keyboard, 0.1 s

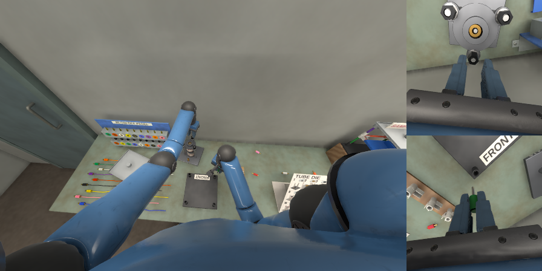R 89 726 295, -4 100 9, -81 -8 59, 13. L -75 705 525, 0 100 0, -91 0 41, 26. Base. Camera 901, 0 81 59, 100 0 0

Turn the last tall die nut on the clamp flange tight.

R> x13 L> f2 e3
